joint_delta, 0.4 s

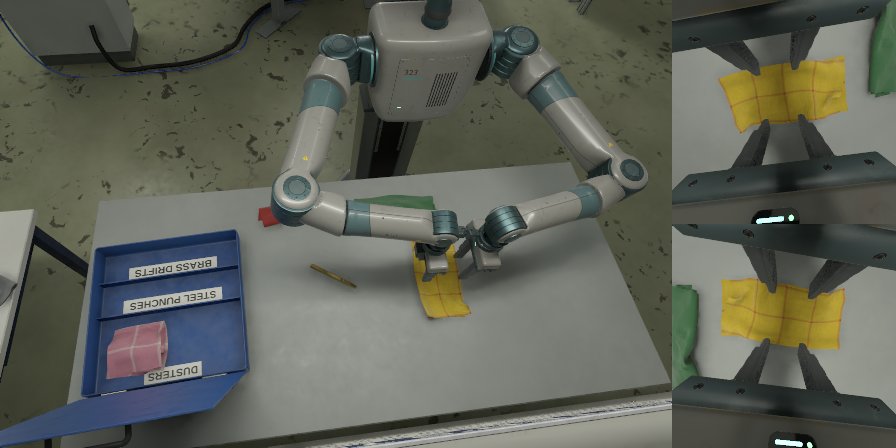R joints 91 24 -99 106 88 -77 -5, 559 -38 959, 0 8 -100, 100 -5 0, 53. L joints 81 28 -86 107 83 -88 -14, 564 65 962, 0 -9 -100, -100 5 0, 53. Torso joints 756. Base. Camera 939 -376 2045, -45 8 -89, 12 99 4

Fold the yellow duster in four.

R491502495503491505502500 L491500495502488507502500 B500500500
